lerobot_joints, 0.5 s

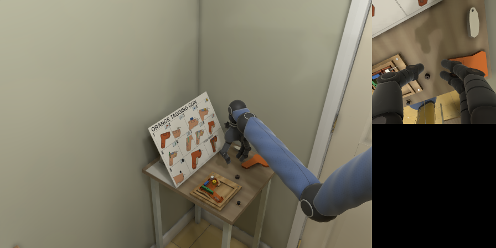R joints 15 18 43 78 3 -102 86, 579 -806 71, -4 1 -100, -71 -70 2, 38, tips 0 -35 177, 15 25 178, -15 25 178. Torso joints 931. Base. Camera 372 378 1056, 30 -78 -56, -94 -35 -1
{"j1.pos": 14.8, "j2.pos": 17.6, "j3.pos": 43.4, "j4.pos": 77.6, "j5.pos": 3.2, "j6.pos": -102.2, "j7.pos": 86.2, "grip.pos": 25, "thumb_x.pos": 0.0, "thumb_y.pos": -35.3, "thumb_z.pos": 176.7, "index_x.pos": 15.2, "index_y.pos": 25.3, "index_z.pos": 178.3, "middle_x.pos": -15.2, "middle_y.pos": 25.4, "middle_z.pos": 178.1, "t1.pos": 931.3, "forward.pos": 0.0, "left.pos": 0.0, "turn_left.pos": 0.0}

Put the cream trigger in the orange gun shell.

{"j1.pos": 16.5, "j2.pos": 22.8, "j3.pos": 43.2, "j4.pos": 69.9, "j5.pos": 4.7, "j6.pos": -98.9, "j7.pos": 86.7, "grip.pos": 10, "thumb_x.pos": 0.0, "thumb_y.pos": -16.8, "thumb_z.pos": 173.5, "index_x.pos": 15.2, "index_y.pos": 15.3, "index_z.pos": 175.6, "middle_x.pos": -15.2, "middle_y.pos": 15.4, "middle_z.pos": 175.5, "t1.pos": 931.3, "forward.pos": 0.0, "left.pos": 0.0, "turn_left.pos": 0.0}
